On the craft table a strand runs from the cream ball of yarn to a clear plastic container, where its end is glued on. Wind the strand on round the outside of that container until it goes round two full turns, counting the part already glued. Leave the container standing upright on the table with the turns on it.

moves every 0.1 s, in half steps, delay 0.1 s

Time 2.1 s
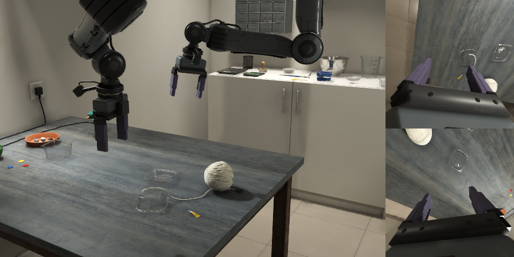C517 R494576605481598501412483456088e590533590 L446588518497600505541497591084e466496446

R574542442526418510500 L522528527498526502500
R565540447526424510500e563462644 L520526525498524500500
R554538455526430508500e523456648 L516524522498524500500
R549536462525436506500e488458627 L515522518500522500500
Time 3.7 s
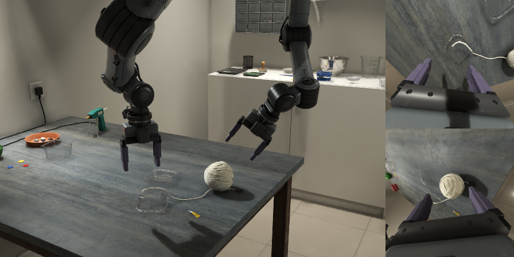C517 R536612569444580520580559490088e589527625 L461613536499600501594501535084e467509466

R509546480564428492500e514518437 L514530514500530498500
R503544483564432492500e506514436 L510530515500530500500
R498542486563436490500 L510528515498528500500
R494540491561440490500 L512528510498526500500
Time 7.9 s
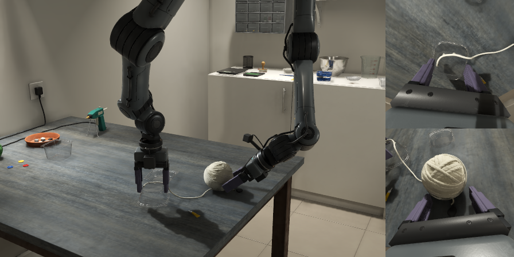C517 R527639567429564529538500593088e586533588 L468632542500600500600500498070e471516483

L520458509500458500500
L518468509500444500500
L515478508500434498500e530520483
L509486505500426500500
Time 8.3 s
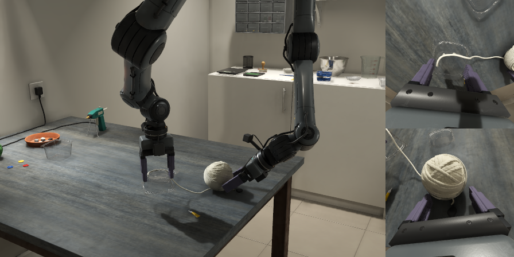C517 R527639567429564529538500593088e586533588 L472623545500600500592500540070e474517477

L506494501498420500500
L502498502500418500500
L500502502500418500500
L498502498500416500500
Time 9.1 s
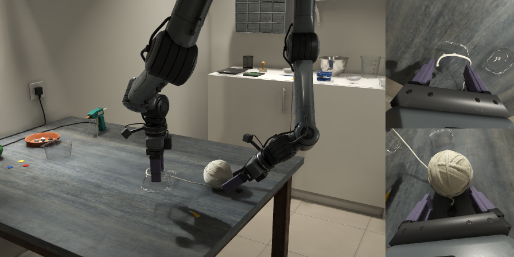C517 R527639567429564529538500593088e586533588 L471623544501600500483500599070e493526473

L487512492500406502500
L485516492498406502500
L487522494500406500500
L487526494500406500500
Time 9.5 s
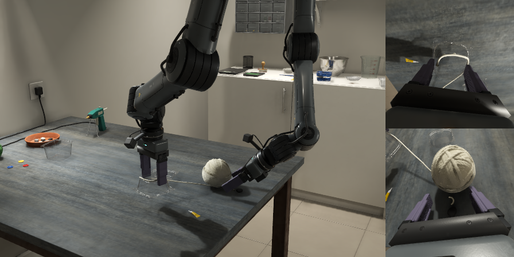C517 R527639567429564529538500593088e586533588 L468627543500600500421500562070e503530474

L487528494500404500500
L487528496500404502500
L488526498500406502500
L488522500500406500500
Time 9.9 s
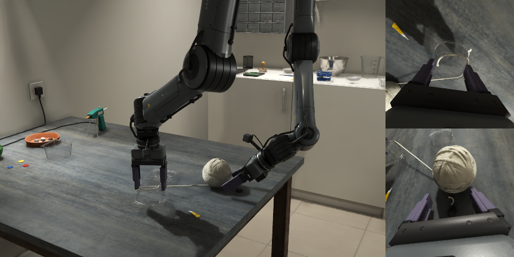C517 R527639567429564529538500593088e586533588 L465633541500600500400500492070e511532480

L490514502500406500500
L492508501498406500500
L494504499498406500500
L494500499500406502500
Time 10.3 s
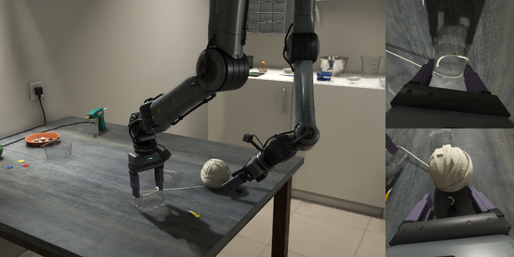C517 R527639567429564529538500593088e586533588 L464635541501600500425501433070e517533486

L492500501500406502500
L492500501500406500500
L490498502500406500500
L492498501498406500500
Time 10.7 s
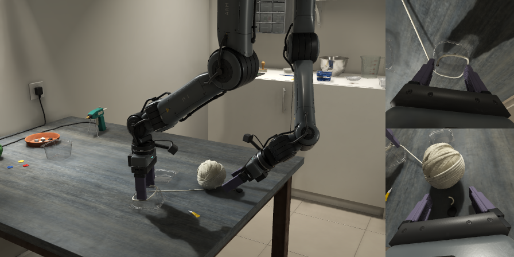C517 R527639567429564529538500593088e586533588 L462635541501600501490501401070e524533494

L492500501498406500500
L492500501498406500500e504492540
L494504499500406500500e497496517
L492506499500406502500e493500505
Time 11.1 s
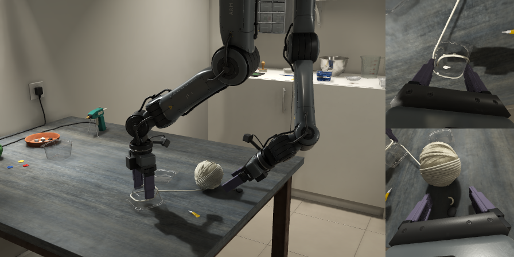C517 R527639568429564529538500593088e586533588 L461635542501600500559500420070e526532505

L494506499498410500500e491500507
L494506501500416500500e491500507
L494506501500428500500e492500503
L498508498500446500500e492500501
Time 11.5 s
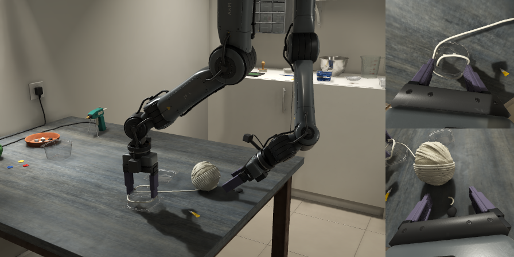C517 R527639567429564529538500593088e586533588 L459637542500600500597500474070e524531506

L500506502500470500500e496500499
L505504503
hold
L502502500
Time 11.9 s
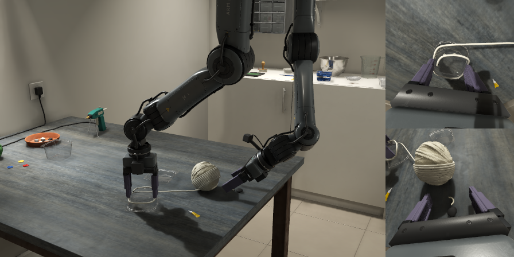C517 R527639567429564529538500593088e586533588 L459638542500600500600500493070e523531506

hold
hold
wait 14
L500500500500498500519
hold
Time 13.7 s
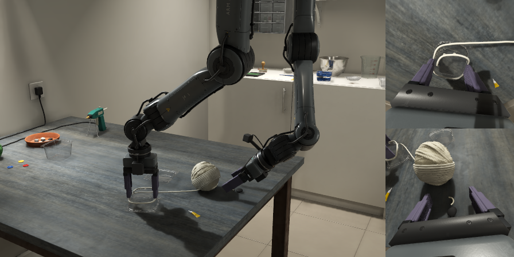C517 R527639567429564529538500593088e586533588 L459638542500600500600500493070e523531506

hold
hold
hold
hold
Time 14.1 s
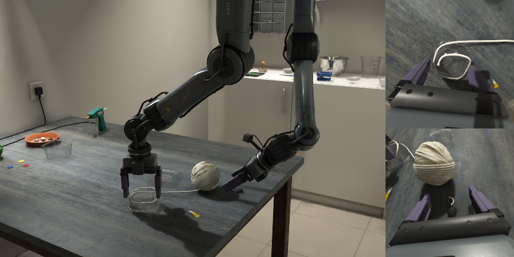C517 R527639567429564529538500593088e586533588 L459638542500600500600500494089e523531507

hold
L500496500
L500488500
L500480500500504500500
L500476500500506500500
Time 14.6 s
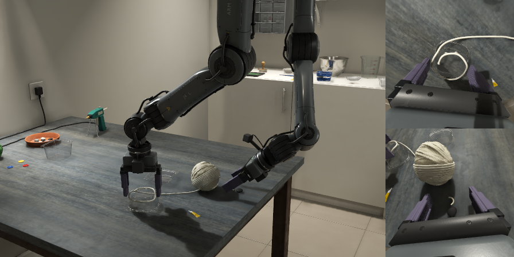C517 R527639567429564529538500593088e586533588 L460636542500600500600500492089e525532506

L500476500500518500500
L500480500500538500500e503506467
L500486500500560500500e493506459
L500494498500580500500e485504456
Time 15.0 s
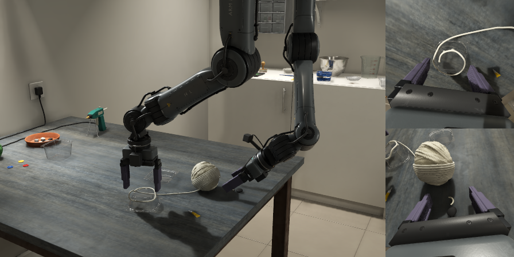C517 R527639567429564529538500593088e586533588 L459631542500600500594500465089e525533499

L500500500500594500500
L500502500500600500500
L500500502502602500500
L498500502502604500500
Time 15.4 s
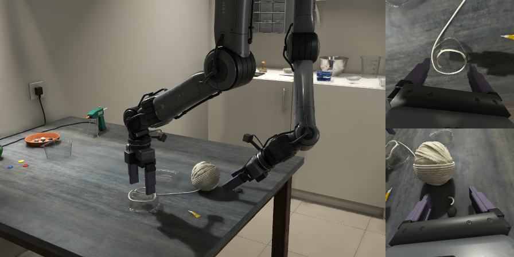C517 R527639567429564529538500593088e586533588 L460631542500600500543500410089e520533490

L498500500500604500500
L500500500500604498489
L500500500500604498500
L500500500502604500500e445492472
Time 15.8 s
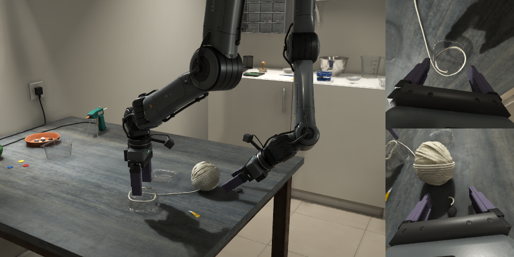C517 R527639567429564529538500593088e586533588 L459631542500600499464499407089e511532483

L500500500502602500500
L500500498500602498500
L500500502500604498500
L500500502500604500500
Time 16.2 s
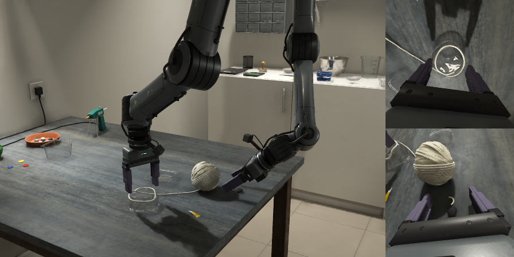C517 R527639567429564529538500593088e586533588 L460631542500600500412500453078e501530479

L500498500500602500500
L500500498500602498500
L498500500500604498500
L498500502500604500500
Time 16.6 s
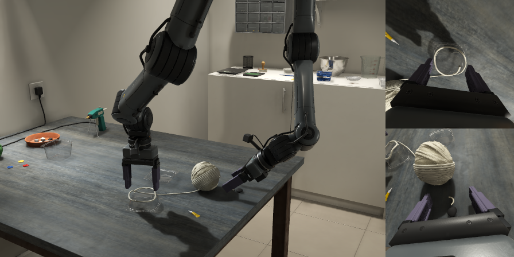C517 R527639567429564529538500593088e586533588 L460631542500600500405500531078e489526478

L500500500502604500500
L502500500500604500500
L500498500500604500500
L500498502500604498500
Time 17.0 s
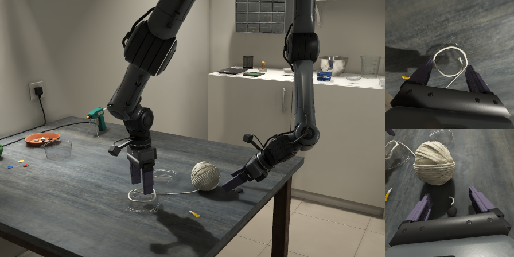C517 R527639567429564529538500593088e586533588 L460631542500600500457500590078e478520479

L500500500500604500500
L500500500500604500500
L500500500500604500500
L498500500500604500500
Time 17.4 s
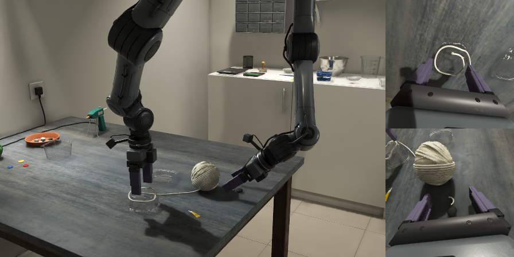C517 R527639567429564529538500593088e586533588 L460631542500600500536500593078e470515482

L500500500500604500500
L500500502500604500500
L500500500500598498500
L500498500500586498500
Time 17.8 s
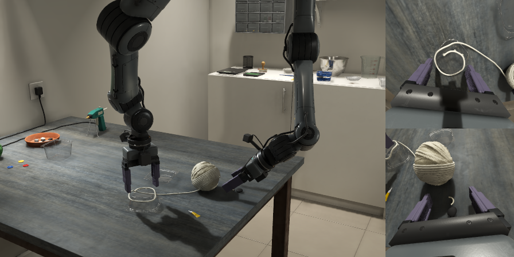C517 R527639567429564529538500593088e586533588 L459631542500600500592500539078e463509487

L500498500500566500500
L502500500500546500500
L502502500500526500500
hold
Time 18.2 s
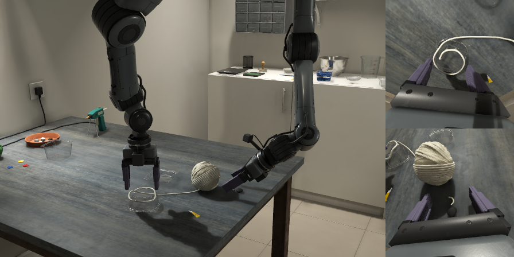C517 R527639567429564529538500593088e586533588 L460631542500600500600500495078e460506491

hold
L503508504500504500500
L505516507500508500500
L505520507500506500500
